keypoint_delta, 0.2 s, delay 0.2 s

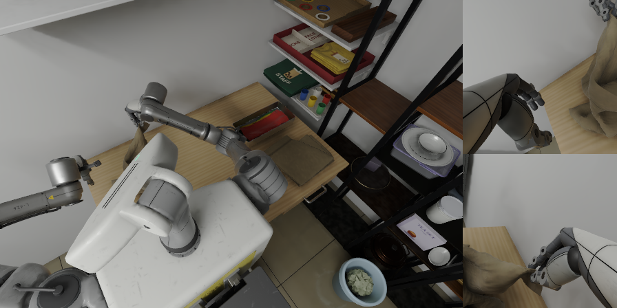R -398 826 725, -8 100 3, -93 -9 37, 0, tips 17 39 135, 30 54 136, 7 57 137, -11 51 132. L -545 845 463, 0 100 0, 59 0 -81, 49, tips 13 -18 134, 25 -83 135, 6 -84 135, -12 -84 132. Base. Camera 1087, 1 83 56, 100 -2 0

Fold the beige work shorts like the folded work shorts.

R514459494493500503501500500t504531487i492486494m499489495r500501500 L500500500503500496497500503t500500500i500500500m500500500r500500500 B500500500
